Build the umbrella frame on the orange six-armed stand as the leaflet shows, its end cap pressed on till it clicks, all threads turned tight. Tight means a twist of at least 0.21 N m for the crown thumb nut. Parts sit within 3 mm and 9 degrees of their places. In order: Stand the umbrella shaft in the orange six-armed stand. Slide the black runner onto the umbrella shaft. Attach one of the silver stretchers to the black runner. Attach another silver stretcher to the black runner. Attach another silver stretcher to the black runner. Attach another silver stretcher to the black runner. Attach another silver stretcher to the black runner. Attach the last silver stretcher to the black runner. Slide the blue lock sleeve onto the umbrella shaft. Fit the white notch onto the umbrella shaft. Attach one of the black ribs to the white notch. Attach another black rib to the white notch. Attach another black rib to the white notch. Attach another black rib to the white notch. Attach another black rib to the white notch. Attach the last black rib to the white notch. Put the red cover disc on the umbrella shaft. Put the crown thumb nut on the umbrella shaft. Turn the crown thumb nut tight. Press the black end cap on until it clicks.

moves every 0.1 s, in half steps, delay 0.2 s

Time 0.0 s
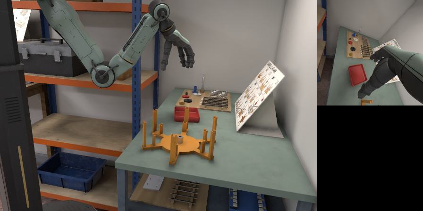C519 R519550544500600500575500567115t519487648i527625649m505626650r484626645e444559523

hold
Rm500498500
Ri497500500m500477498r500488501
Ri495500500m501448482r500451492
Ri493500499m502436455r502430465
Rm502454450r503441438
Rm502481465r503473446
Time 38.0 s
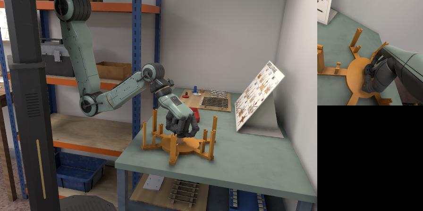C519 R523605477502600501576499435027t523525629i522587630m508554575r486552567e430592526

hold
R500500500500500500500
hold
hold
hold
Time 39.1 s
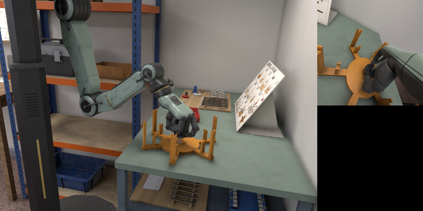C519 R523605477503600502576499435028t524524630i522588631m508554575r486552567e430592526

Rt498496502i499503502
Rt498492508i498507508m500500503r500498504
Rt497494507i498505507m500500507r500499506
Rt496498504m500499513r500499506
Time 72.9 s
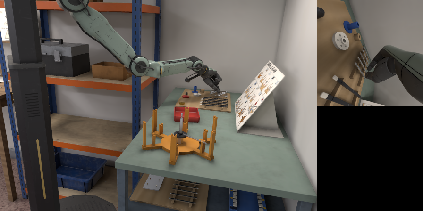C519 R592601635565576493527486595000t520543649i522570650m508553590r487548579e474556568

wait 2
R500518500
R502536500
R502538500
R500530500
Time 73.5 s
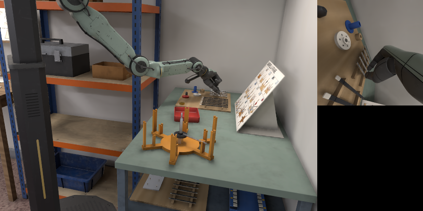C519 R592605635564576492527486595000t520543649i522570650m508553590r487548579e475555569

R498518498
hold
hold
hold
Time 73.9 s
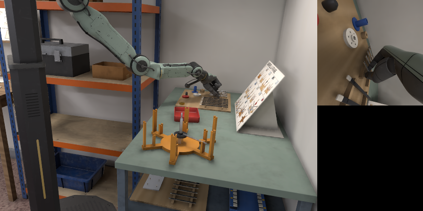C519 R592609634565576493527486595000t520543649i522570650m508553590r487548579e475555569

Rt500502500i500498500
Rt500506500i501494500
hold
Rt500502499i500497499
R500502500t501506497i501493497m500500499r500500499
Rt502511496i502489496m500499496r500500496
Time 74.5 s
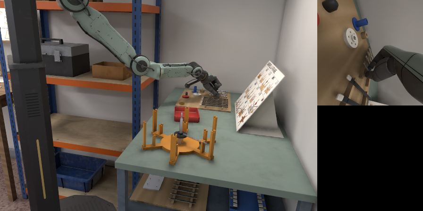C519 R592609634565576493527486595000t519545650i522568651m508553590r487548579e475555569

Rt502514495i502487495
Rm500500496r500500496
Rm500500496r500500497
Rm500500496r500500497
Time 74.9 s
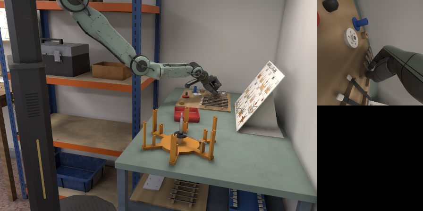C519 R592609634565576493527486595000t519546648i522566650m508552586r487549576e475555569

R500498500t502512496m500500496r500501497
R500494500
R500488500m500500496r500501497
R500480500
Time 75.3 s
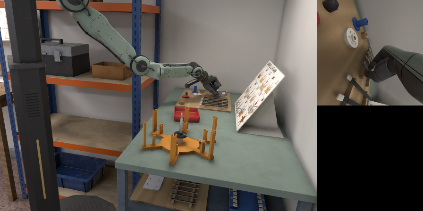C519 R592609634565576493527486595000t519546648i522566650m508552581r487549572e475555569

R500474500m500501497r500501497
R500474500
R500474500
R500480500m500501499r500501499
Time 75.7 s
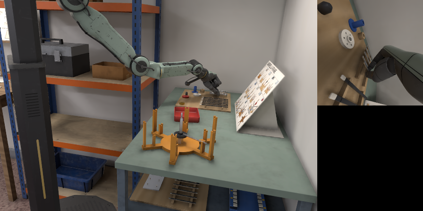C519 R592605634565576493527486595000t519546648i522566650m508553578r487550569e474556568

R502486500
hold
hold
hold
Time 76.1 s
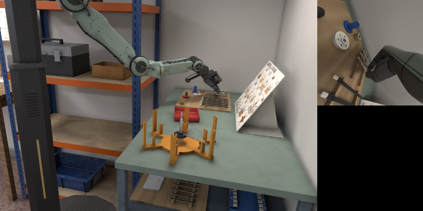C519 R592600634564576493527486595000t519546648i522566650m508554576r487551567e474556568

hold
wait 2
R488490488500502504500
R475482469500506508500
R462482449502512512500
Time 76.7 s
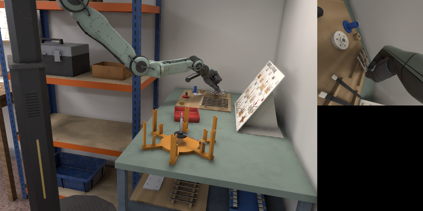C519 R591599633564577492528487595000t519546648i522566650m508554576r487551567e474557568

R448484434501518518500
R438484422503524522500
R431484414503528524500
R423484410505530526500
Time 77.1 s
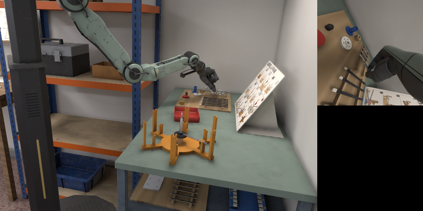C519 R580596620553584487541488590000t519546648i522566650m508554576r487551567e465566561

R417482409509532528500
R415482409511532528500
R413480409513532528500
R411478409513534526500
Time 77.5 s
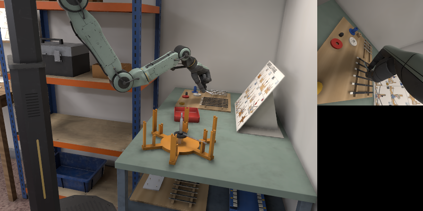C519 R560592600532593484562491578000t519546648i522566650m508554576r487551567e454574553

R411478409515534524500
R411478411515532520500
R409478411515530518500
R409478409517528519500
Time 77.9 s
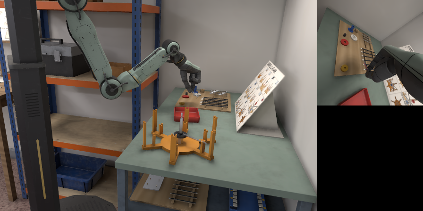C519 R542588583516598491578493562000t519546648i522566650m508554576r487551567e445578546

R411478409517528517500
R415478413514526512500
R420482422514522510500
R432486432512518510500
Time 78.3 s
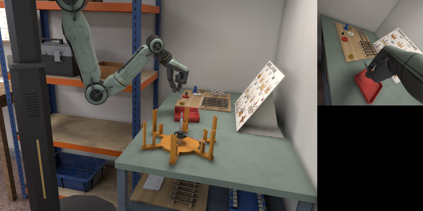C519 R519582562504600504591495540000t519546648i522566650m508554576r487551567e427584537

R444490442508516508500
R457494455506512506500
R467498467504508504500
R481500479502504502500
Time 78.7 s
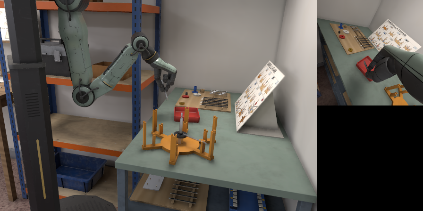C519 R506579550501599512596496529000t519546648i522566650m508554576r487551567e417585535

hold
hold
R500502500
B499500501
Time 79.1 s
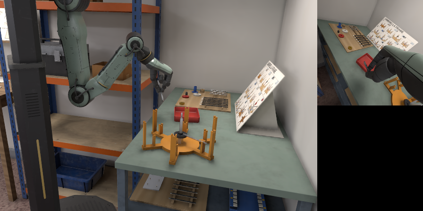C519 R504579547501599513596496527000t519546648i522566650m508554576r487551567e415585535

B497500505
B495500510
B493500515
B490500520
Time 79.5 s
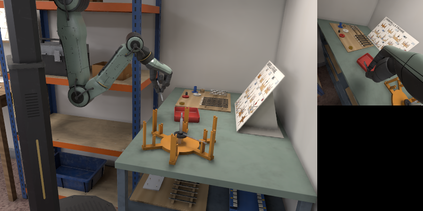C519 R502580548500599513596496528000t519546648i522566650m508554576r487551567e414585535

B487500525
B485500530
R498498500 B483499534
B481499539
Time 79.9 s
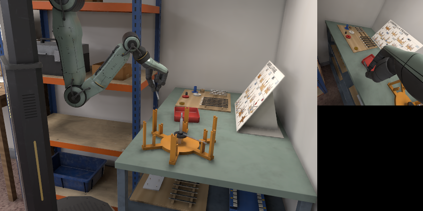C519 R497580553499599513594496534000t519546648i522566650m508554576r487551567e410585534

R500500502 B478499541
B476499545
B475499550
B473499553
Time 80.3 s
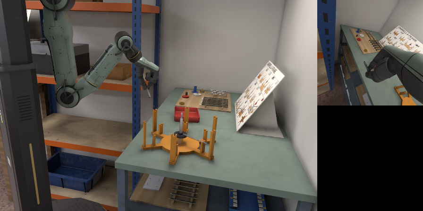C519 R485580561498599512589497546000t519546648i522566650m508554576r487551567e402585531

B471498556
B470498559
B469498560
B468498563
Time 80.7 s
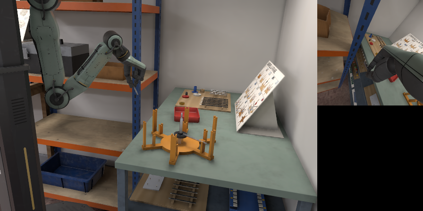C519 R465580570495599512578496562000t519546648i522566650m508554576r487551567e388585524

Rt503512496 B467498565
B466498566
B466498568
B466497569
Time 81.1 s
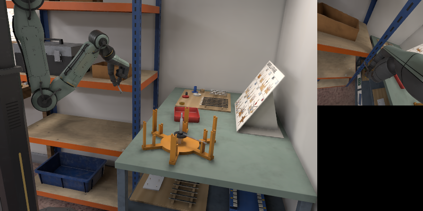C519 R442580575493599510564496577000t520546648i522566650m508554576r487551567e376585514

R500500500 B465497569
B465497567
B465498566
B466498566
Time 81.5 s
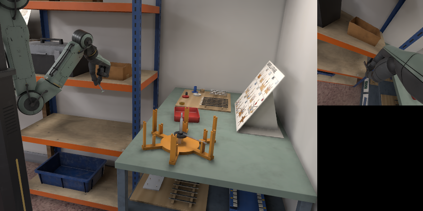C519 R421580575491599509548496587000t520546648i522566650m508554576r487551567e369585505

B466497567
B467497566
B468498561
B469498559
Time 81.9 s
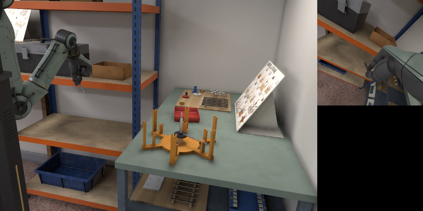C519 R397580571490599507529496596000t520546648i522566650m508554576r487551567e361585491

B470498559
B472498556
B474498552
B475498548
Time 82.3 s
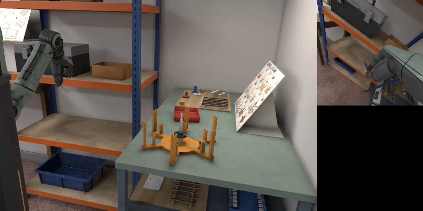C519 R377580563488599505511496599000t520546648i522566650m508554576r487551567e357585478

B477498544
B479498540
B481498536
B483499532
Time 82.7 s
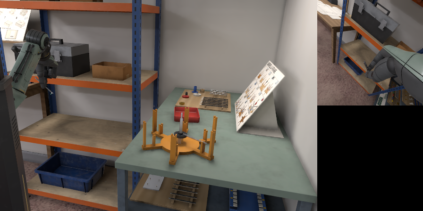C519 R363579554488599503495496600000t520546648i522566650m508554576r487551567e355585466

R502500500 B486499528
B488499524
B490499520
B493499515
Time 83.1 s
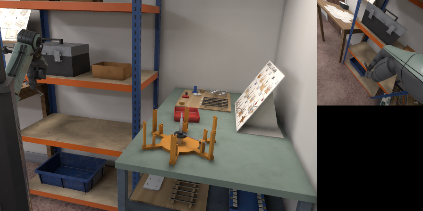C519 R354579546488599502485496599000t520546648i522566650m508554576r487551567e355585457

B495499511
R500500502 B497499507
B498499501
B497499493
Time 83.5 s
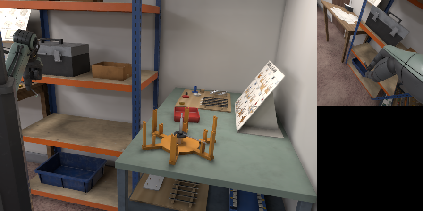C519 R351579543487599501482496598000t520546648i522566650m508554576r487551567e356585454

B492499484
B488499474
R504498496 B484500463
B480500455
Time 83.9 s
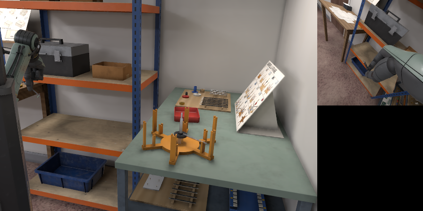C519 R357580541488599502485497599000t520546648i522566650m508554576r487551567e358585452

R502500500 B477500447
B474501439
B471501432
B470502429
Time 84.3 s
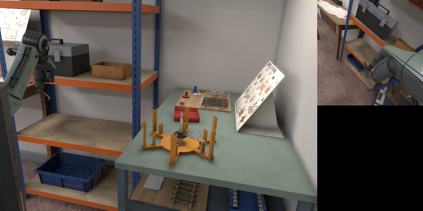C519 R375580532488599503498496600000t520546648i522566650m508554576r487551567e364585443

R502498498500502500500 B469502425
B467503424
R498500500500500500500 B467503424
B467503427
